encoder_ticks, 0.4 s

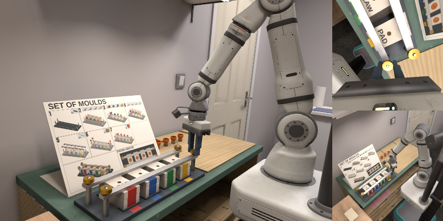R joints -19 10 141 0 29 -53, 362 103 975, 0 0 -100, 95 -32 0, 29. Torso joints 545. Base. Camera -123 848 1286, 64 -75 -18, -75 -66 6
1835,2158,3654,2048,2377,1450,29,545,0,0,2048

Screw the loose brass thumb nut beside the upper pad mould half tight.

1835,2158,3655,2049,2380,2051,23,545,0,0,2048
